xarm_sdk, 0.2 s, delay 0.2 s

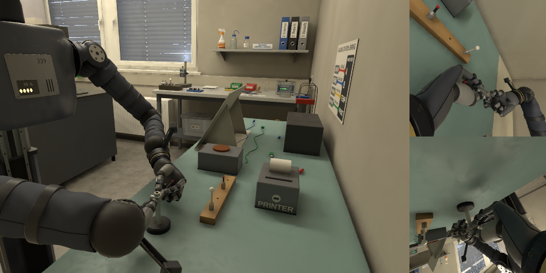R 536 -45 930, -17 98 -2, -63 -12 -77, 4, tips 14 38 124, 24 57 125, 6 56 125, -10 41 57, -21 40 52. L 523 21 929, 24 -97 0, -82 -21 53, 4, tips 15 -37 124, 24 -55 125, 6 -57 125, -10 -43 56, -22 -42 50. Camera 853 -439 1244, -41 86 -29, 90 44 2
right.set_servo_cartesian([536.3, -45.3, 930.1, -91.1, 39.6, 9.3])
right.set_gripper_position(34)
right.move_thumb(14.4, 37.8, 123.7)
right.move_index(23.8, 56.7, 125.5)
right.move_middle(6.1, 56.4, 125.0)
right.move_ring(-10.1, 40.8, 57.4)
right.move_little(-21.2, 39.8, 52.1)
left.set_servo_cartesian([522.6, 21.1, 929.3, 89.6, -58.2, 14.4])
left.set_gripper_position(35)
left.move_thumb(14.9, -36.8, 124.3)
left.move_index(23.8, -54.7, 125.5)
left.move_middle(6.1, -56.8, 125.3)
left.move_ring(-9.9, -42.7, 55.8)
left.move_little(-21.9, -41.9, 50.4)

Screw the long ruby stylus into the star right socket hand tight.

right.set_servo_cartesian([536.4, -46.1, 929.1, -90.5, 26.4, 9.7])
right.set_gripper_position(76)
right.move_thumb(14.5, 34.1, 123.9)
right.move_index(24.1, 59.1, 125.6)
right.move_middle(6.1, 58.8, 125.3)
right.move_ring(-9.1, 39.9, 58.4)
right.move_little(-21.2, 38.8, 53.1)
left.set_servo_cartesian([522.8, 22.0, 926.8, 90.1, -58.0, 14.1])
left.set_gripper_position(0)
left.move_thumb(14.2, -49.7, 120.0)
left.move_index(22.8, -48.7, 123.1)
left.move_middle(5.8, -50.6, 122.9)
left.move_ring(-10.1, -43.0, 55.7)
left.move_little(-21.3, -41.1, 51.0)
